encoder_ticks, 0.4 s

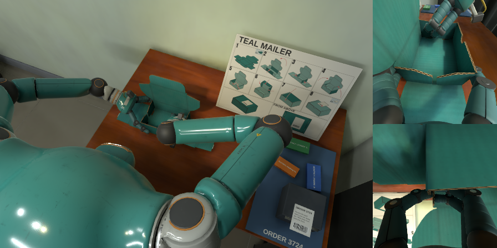R joints 87 44 -95 125 24 -87 21, 455 -81 789, 64 -1 -77, -1 100 -2, 0, tips 0 -11 130, 12 4 131, -12 4 129. L joints 56 59 -65 97 139 -35 -1, 431 52 783, 0 -91 -42, -100 -1 1, 120, tips 0 69 146, 12 -68 147, -12 -68 147. Torso joints 441. Base. Camera 22 -250 1644, 43 17 -89, 34 -94 -1
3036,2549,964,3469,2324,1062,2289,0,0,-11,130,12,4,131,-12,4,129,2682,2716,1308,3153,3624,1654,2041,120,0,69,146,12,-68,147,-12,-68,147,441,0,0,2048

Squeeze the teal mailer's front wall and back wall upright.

3039,2547,968,3472,2329,1062,2287,0,0,-10,129,12,4,130,-12,3,129,2685,2714,1306,3155,3621,1662,2045,114,0,64,147,12,-63,148,-12,-62,148,441,0,0,2048
